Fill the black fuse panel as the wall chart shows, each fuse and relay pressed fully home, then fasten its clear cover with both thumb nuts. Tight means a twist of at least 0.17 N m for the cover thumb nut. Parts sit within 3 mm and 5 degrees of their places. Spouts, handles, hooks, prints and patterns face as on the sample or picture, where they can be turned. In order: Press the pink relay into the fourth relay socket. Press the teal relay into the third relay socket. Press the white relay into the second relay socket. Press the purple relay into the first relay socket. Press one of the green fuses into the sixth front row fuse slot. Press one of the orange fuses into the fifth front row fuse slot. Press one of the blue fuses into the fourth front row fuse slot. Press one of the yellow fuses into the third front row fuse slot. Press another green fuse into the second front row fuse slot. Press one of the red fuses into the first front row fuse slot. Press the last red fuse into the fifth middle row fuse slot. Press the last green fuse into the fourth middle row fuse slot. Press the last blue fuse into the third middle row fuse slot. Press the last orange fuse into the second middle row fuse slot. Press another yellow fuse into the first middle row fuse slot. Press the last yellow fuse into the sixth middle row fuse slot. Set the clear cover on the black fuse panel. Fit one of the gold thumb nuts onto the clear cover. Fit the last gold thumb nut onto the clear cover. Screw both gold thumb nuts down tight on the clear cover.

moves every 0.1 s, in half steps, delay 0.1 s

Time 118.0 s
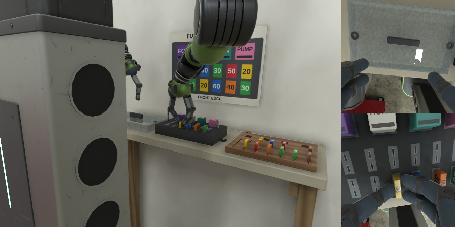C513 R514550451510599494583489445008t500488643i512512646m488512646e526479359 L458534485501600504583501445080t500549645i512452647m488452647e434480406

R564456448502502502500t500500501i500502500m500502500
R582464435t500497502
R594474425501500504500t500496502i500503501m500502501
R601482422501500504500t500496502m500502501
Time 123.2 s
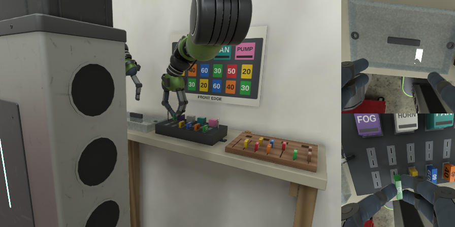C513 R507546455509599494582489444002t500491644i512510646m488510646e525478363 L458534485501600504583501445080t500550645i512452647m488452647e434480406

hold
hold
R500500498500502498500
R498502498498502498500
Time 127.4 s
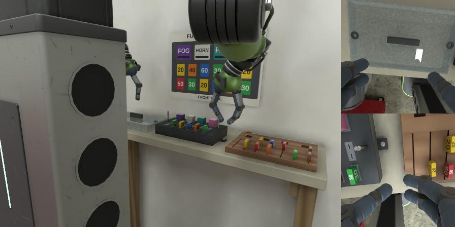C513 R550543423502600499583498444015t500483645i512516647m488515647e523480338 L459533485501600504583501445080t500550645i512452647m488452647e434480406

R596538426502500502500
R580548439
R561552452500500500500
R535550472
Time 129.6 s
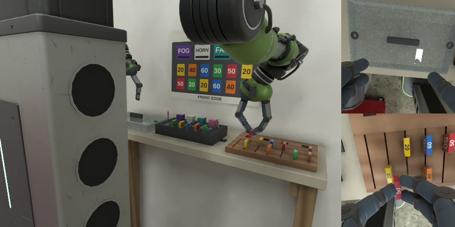C513 R564546412501600500583499444002t500490643i512509646m488509646e521480339 L459533485501600504583501445080t500550645i512452647m488452647e434480406

R402460572498500498500
R398468573499500496500
R395476575497500495500
R394482575497500495500
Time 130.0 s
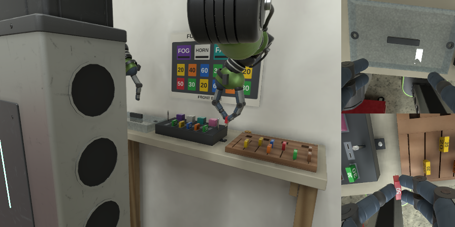C513 R547540425503600498583496445002t500490643i512509646m488509646e523480338 L459533485501600504583501445080t500550645i512452647m488452647e434480406

R393486577
R393490577498502498500
R393494577499502496500
R395500577497502495500
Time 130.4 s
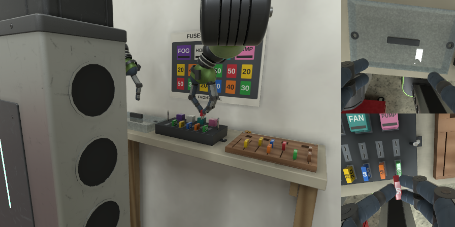C513 R529537438506600496583492444002t500490643i512509646m488509646e527480344 L459533485501600504583501445080t500550645i512452647m488452647e434480406

R395506577
R397514575498500498500
R400522572t500527484
R416532560500500498500
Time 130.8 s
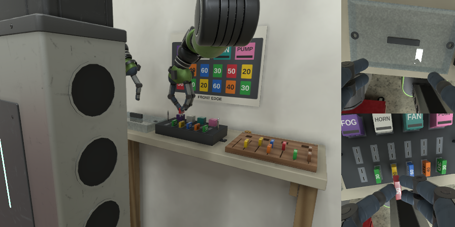C513 R511539452509599493582489444002t500490643i512509646m488509646e526479357 L459534485501600504583501445080t500550645i512452647m488452647e434480406

R435540546
R461540526
R482536511
R494522501
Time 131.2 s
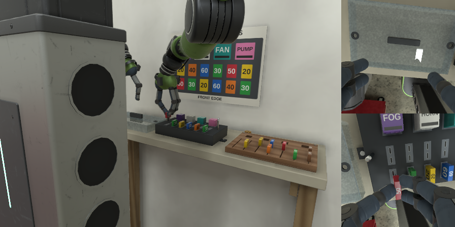C513 R501546459510599493582488444002t500490643i512509646m488509646e523477368 L458534485501600504583501445080t500549645i512452647m488452647e434480406

hold
hold
hold
R503500496
R503502496500498500500
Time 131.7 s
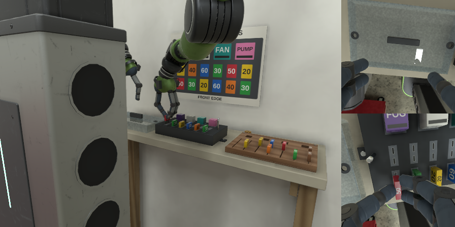C513 R500548460509599494582489444002t500490643i512509646m488509646e523477369 L458534485501600504583501445080t500550645i512452647m488452647e434480406

R503504496
R503508496
R500512498
R500516498m500474485
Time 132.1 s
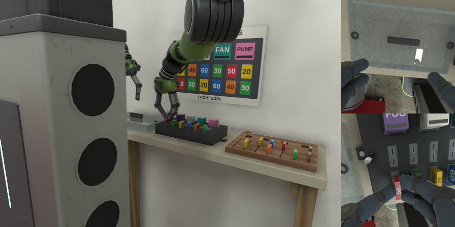C513 R501549459510599493583488445002t500490643i512509646m488509646e523477369 L458534485501600504583501445080t500550645i512452647m488452647e434480406

hold
hold
hold
hold
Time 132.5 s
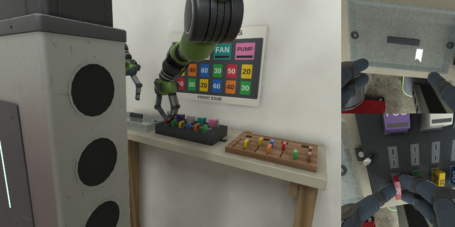C513 R500550459510599494583489445002t500490643i512509646m488509646e523477369 L458533485501600504583501445080t500550645i512452647m488452647e434480406

R501514496
R501522496
R501528496
R501530496t500526485i500474485
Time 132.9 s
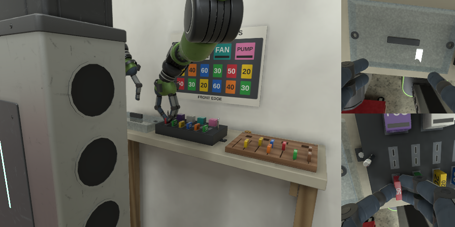C513 R500551460509599494583489445002t500490643i512509646m488509646e523477370 L458533485501600504583501445080t500550645i512452647m488452647e434480406

R501528496t500528483i500475487m500475487
hold
R503512496
R503504496
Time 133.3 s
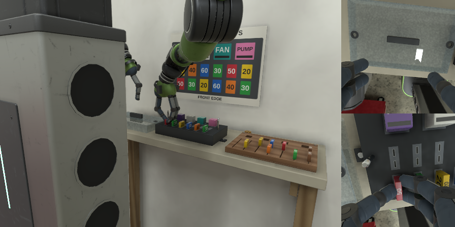C513 R500552460510599494582489445001t500491642i512510646m488510646e523476370 L458533484501600504583501445080t500550645i512452647m488452647e434480407

R503502496
hold
hold
hold
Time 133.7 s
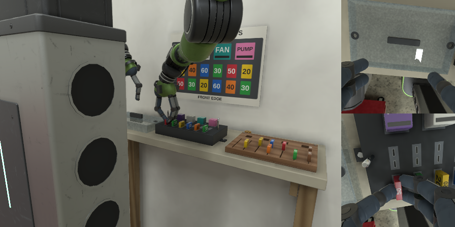C513 R500552460510599493583488445002t500491643i512510646m488510646e523477370 L458534485501600504583501445080t500550645i512452647m488452647e434480407

R501502496t500521489i500481491m500480491
R500500498t500508497i500493498m500493498
Rt500499500i500501500m500501500
R503498496t500498500i500502500m500502500
R503486496
R507472493
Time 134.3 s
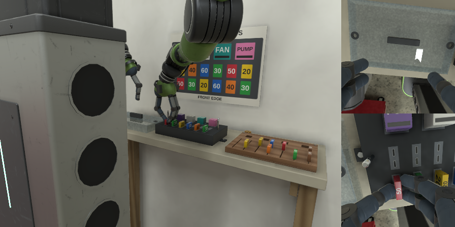C513 R500552460510599493583488445006t500488643i512512647m488512647e523477370 L458534485501600504583501445080t500550645i512452647m488452647e434480406

R525456484i500501500
R548450470t500501499m500501500
R575454454502500502500t500499500i500503500m500503500
R597462444t500498501
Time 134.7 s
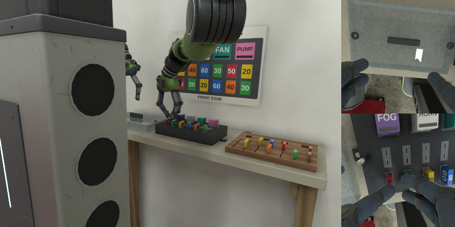C513 R504546458509599494583489445007t500488643i512512646m488512646e524478366 L458534485501600504583501445080t500550645i512452647m488452647e434480406

R611472436502500502500t500497502
R615480433502500502500t500497502m500502500
R615488433502500502500i500501500m500501500
R615492433501500504500
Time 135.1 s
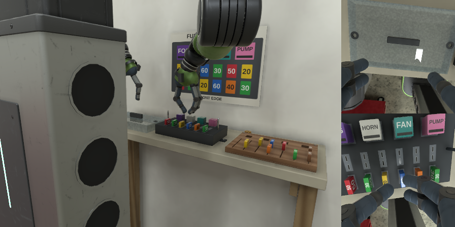C513 R522540448507600495583491445012t500485645i512515646m488515646e527480354 L459533485501600504583501445080t500549645i512452647m488452647e434480406

R617496433504500503500t500499500
R617500433504500503500
R617504433502500502500
R617508433502498502500
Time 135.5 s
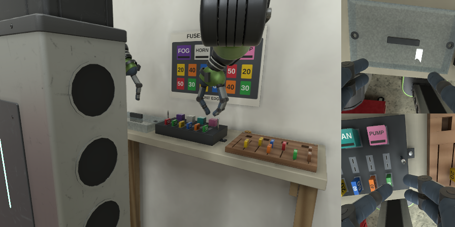C513 R542540437505600497583495444014t500484645i512515646m488515646e527480346 L459533485501600504583501445080t500550645i512452647m488452647e434480406

R615512433501498504500
R615516433
R615520433502500502500
R615524433502500502500
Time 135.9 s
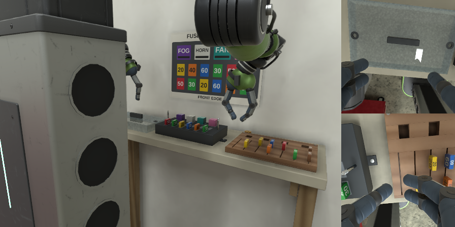C513 R562541426502600499583498445014t500484645i512515646m488515646e527480345 L459533485501600504583501445080t500549645i512452647m488452647e434480406

R613532435
R608538440502500502500
R590548449
R570552461
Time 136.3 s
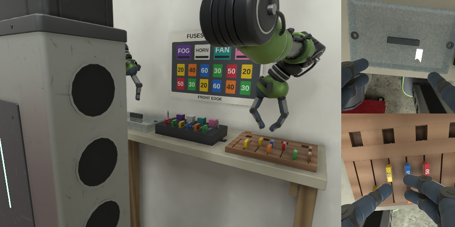C513 R579546416500600500583500445014t500484645i512515646m488515646e531480348 L459533485501600504583501445080t500549645i512452647m488452647e434480406

R541550475
R519542487
R505524495
hold
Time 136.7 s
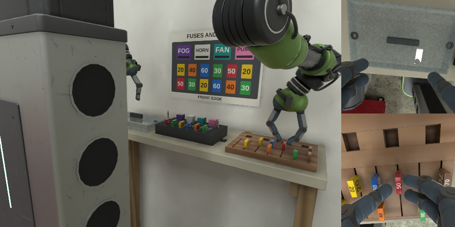C513 R590554410499600500583501445014t500484645i512515646m488515646e536479351 L459533485501600504583501445080t500549645i512452647m488452647e434480406

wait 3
R500500500
R498500500
R498500500
hold
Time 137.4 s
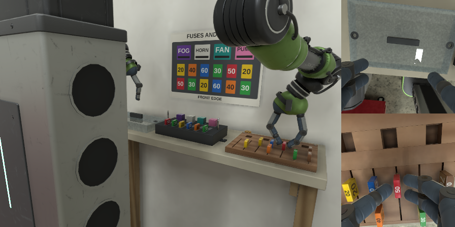C513 R590557410500600500583500445014t500484645i512515646m488515646e537479352 L459533485501600504583501445080t500550645i512452647m488452647e434480406

hold
R498500500t500503500i500496500m500496500
R498502500t500504500
Rt500504500i500495500m500495500
R498498500t500504500i500495500m500495500
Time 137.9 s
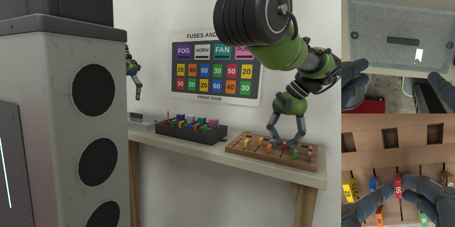C513 R590557410500600500583500445009t500486645i512512646m488512646e537479352 L459533485501600504583501445080t500550645i512452647m488452647e434480406

R498486500t500504500i500495500m500495500
R496472499t500505498i500496498m500496498
R489452504t500518490i500487493m500487493
R475436514t500528482i500478488m500478488
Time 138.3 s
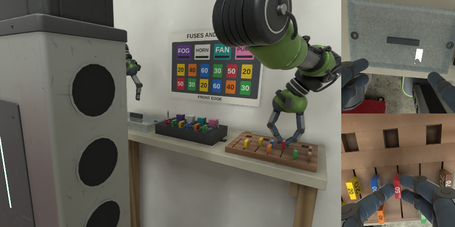C513 R590554410500600500583500445005t500488645i512510647m488510647e536479351 L459533485501600504583501445080t500549645i512452647m488452647e434480406

R452428530t500530480i500475486m500475486
R431428547498500498500t500528482
R412436560497500495500t500527483
R403446566497502495500m500474486
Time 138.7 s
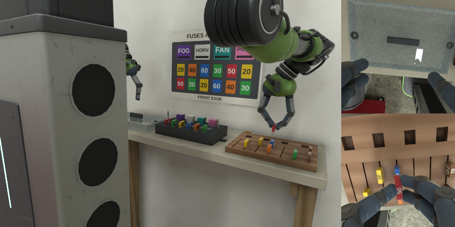C513 R582543416501600500583499445002t500491643i512510646m488510646e532480349 L459533485501600504583501445080t500550645i512452647m488452647e434480406

R397458569497502495500
R394466571497502495500
R392476572497500493500
R392484572497500493500
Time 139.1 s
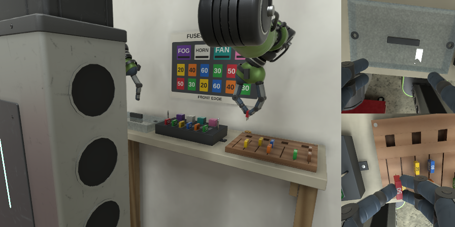C513 R564535428505600497583494444002t500491643i512510646m488510646e529480348 L459533485501600504583501445080t500550645i512452647m488452647e434480406

R392494572497500495500
R392502572497500495500
R394518571
R403536564498500498500
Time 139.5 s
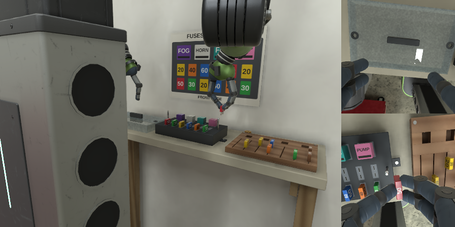C513 R546535441509599494582489444002t500491643i512510646m488510646e529480351 L459533485501600504583501445080t500549645i512452647m488452647e434480406

R424552552
R447560533t500526484i500474486
R471556517
R487544506
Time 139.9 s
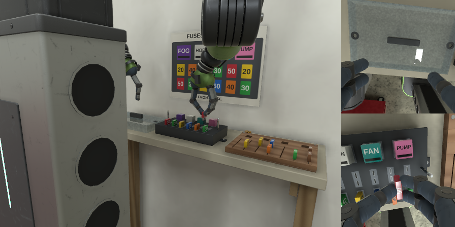C513 R533543449510599493582488445002t500491643i512510646m488510646e529479358 L458534485501600504583501445080t500550645i512452647m488452647e434480406

R498526500
hold
hold
hold
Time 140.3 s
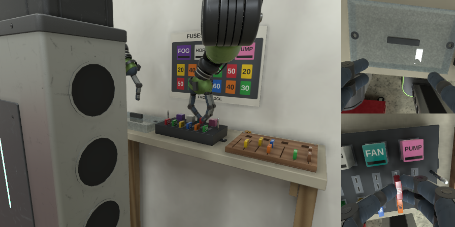C513 R532548450509599493582489444002t500491643i512510646m488510646e529479359 L459533485501600504583501445080t500549645i512452647m488452647e434480406

hold
R498500498500500498500
R498502498499500496500
R498504498
R500508498
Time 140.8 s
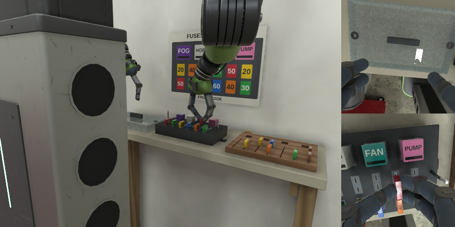C513 R532548450511599493582487444002t500491643i512510646m488510646e529479359 L459534485501600504583501445080t500549645i512452647m488452647e434480406

R500512498
R500516498
hold
Rt500525485i500474485m500473485
